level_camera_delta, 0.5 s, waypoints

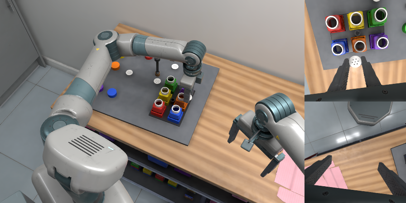R 274 860 371, 0 100 0, -59 0 81, 128. L 126 1023 710, 0 100 0, 40 0 91, 33. Base. Camera 1958, -2 83 56, 100 2 0

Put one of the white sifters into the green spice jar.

R500500501 L438504616500500500496 B500500500
